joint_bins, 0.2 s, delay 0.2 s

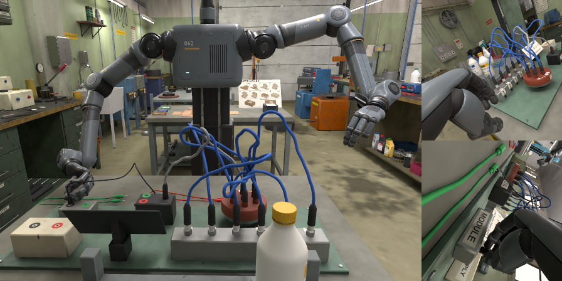R joints 3 62 -52 74 28 48 -57, 531 -390 71, 98 1 -22, 0 100 5, 4, tips 17 38 123, 25 58 124, 6 58 124, -13 41 63. L joints -16 111 -43 98 33 48 55, 419 470 222, 17 -39 -90, -82 45 -35, 24, tips 16 -27 124, 25 -67 125, 6 -67 125, -13 -41 66. Torso joints 784. Base. Camera 1281 106 473, -96 -8 -28, -8 100 -1

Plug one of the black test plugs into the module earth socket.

128 128 128 128 128 128 128 0 128 128 128 128 128 128 128 127 128 128 128 128 128 128 128 128 128 128 128 63 128 128 128 128 128 128 128 128 128 128 128 128 128 128 128 128
